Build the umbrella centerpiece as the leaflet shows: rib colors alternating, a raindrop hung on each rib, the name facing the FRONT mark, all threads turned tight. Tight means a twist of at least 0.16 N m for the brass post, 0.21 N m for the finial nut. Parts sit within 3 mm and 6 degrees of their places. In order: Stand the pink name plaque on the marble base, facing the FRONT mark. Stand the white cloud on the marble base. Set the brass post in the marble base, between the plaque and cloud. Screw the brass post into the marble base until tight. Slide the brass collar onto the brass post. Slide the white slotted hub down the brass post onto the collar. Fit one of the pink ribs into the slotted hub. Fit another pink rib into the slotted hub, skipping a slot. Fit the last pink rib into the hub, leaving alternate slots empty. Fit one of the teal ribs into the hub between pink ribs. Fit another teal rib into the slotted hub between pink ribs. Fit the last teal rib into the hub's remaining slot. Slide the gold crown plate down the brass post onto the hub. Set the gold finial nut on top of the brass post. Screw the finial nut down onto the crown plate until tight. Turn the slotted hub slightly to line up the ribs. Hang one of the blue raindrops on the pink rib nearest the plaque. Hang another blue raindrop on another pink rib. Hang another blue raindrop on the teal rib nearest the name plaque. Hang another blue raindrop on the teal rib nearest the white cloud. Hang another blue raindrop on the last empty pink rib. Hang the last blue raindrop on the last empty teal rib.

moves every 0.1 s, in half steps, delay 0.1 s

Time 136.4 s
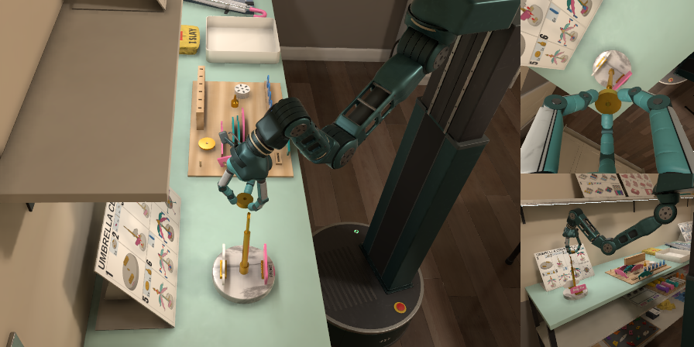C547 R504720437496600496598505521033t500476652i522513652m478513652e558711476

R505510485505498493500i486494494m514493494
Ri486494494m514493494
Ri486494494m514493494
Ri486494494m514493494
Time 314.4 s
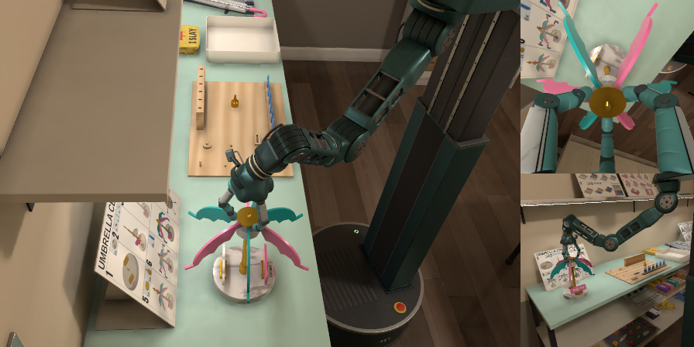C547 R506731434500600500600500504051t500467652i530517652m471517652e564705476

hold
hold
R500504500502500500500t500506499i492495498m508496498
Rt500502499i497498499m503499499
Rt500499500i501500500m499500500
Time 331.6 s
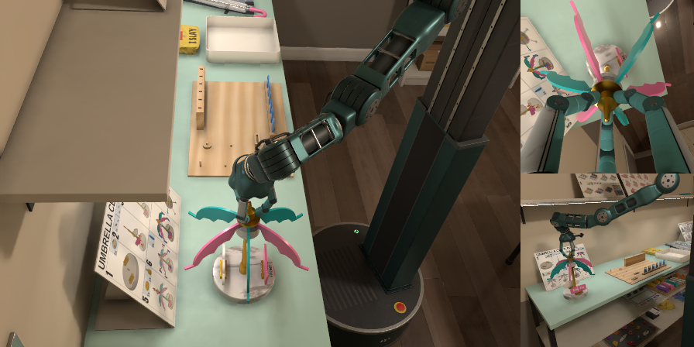C547 R506726434500600501558501419021t500480651i517510652m485509652e561669468

Rt500510496i489491494m511491494
Rt500511495i488490493m513490493
Rt500507497i492493496m509493496
Rt500502499i498498499m502498499
R500502500500492500500t500499500i501500500m499500500
R500502500498472502500t500499500i501501500m499501500
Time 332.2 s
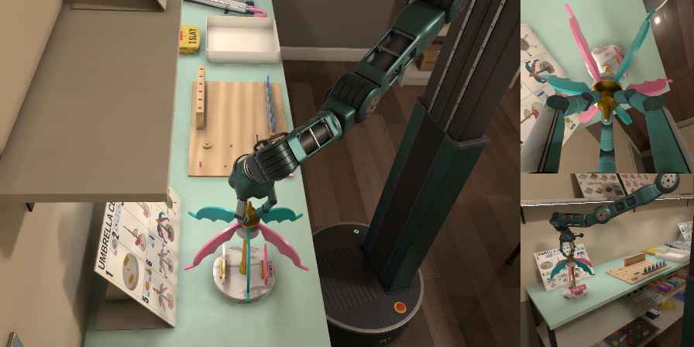C547 R506726434500600501556501417022t500479651i517510652m484509652e560666467

R500502500497452506500t500498500i502501500m498501500
R502500500497442508500t500498500i502501500
R504496503492430509500t500498500m498501500
R503496505490412508500
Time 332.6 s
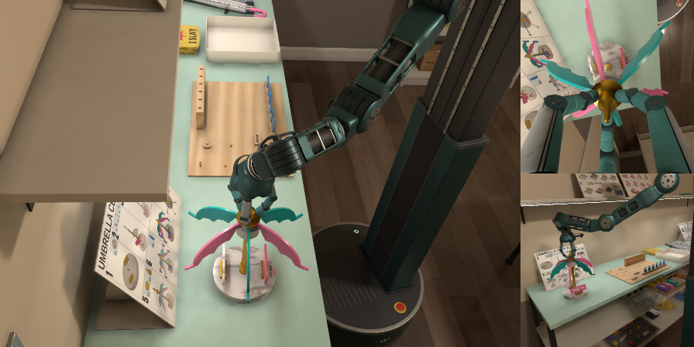C547 R506726433497600499576502435027t500477652i520511652m482510653e565679472

R501496506488400508500m497502500
R497496506485394505500i501501500m497502500
R497496506483392503500
R495498505484392501500t500499501
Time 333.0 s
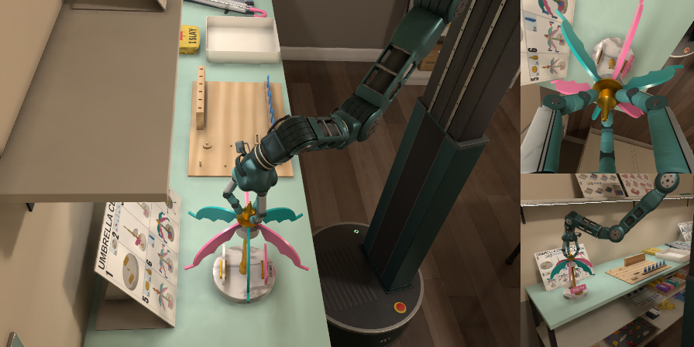C547 R507725434497599489600503497031t500476652i520512652m480512653e569694483

R495498503486414500500
R496498501492456499500
R500498500496488499500
hold
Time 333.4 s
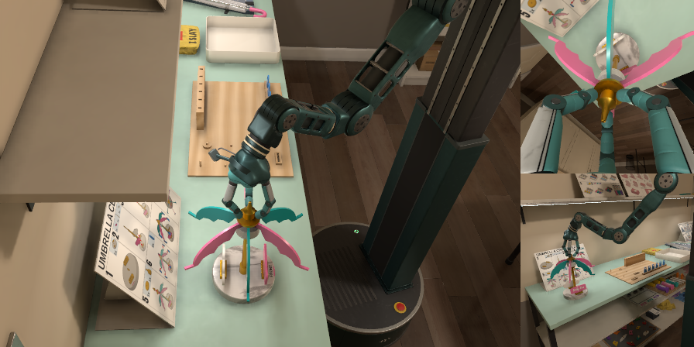C547 R506725434505598480586506551033t500475653i521512652m478512653e566697491

hold
R500500500
Rt500505500i496498500m505497500
hold
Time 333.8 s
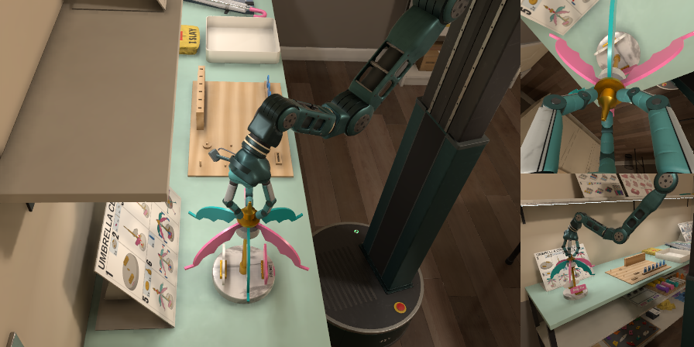C547 R507725434505598480586506551033t500475653i521512652m478512653e566697491

Rt500506500
Rt500506500i496498500m505497500
R502500500500522500500t500503499i497498499m504498498
R502502500500558500500t500507497i491495496m510494495
